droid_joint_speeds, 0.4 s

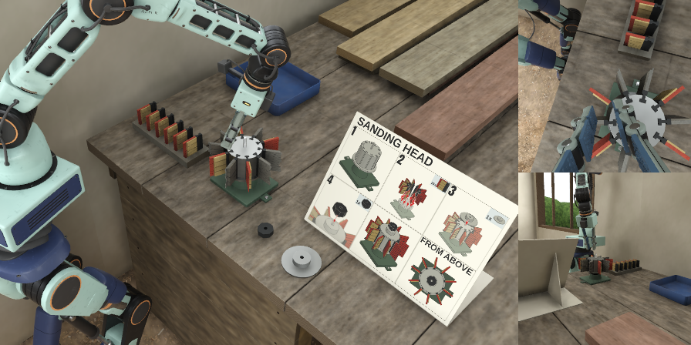R joints 57 37 12 86 3 75 -154, 370 -331 190, -8 33 -94, 96 28 2, 26. Torso joints 364. Base. Camera -578 -928 1105, 65 35 -68, 50 -87 3

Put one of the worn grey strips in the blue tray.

[-0.15, 0.08, 0.09, 0.09, 0.00, -0.03, 0.04, 0.81, 0.000, 0.000, 0.000, 0.000]
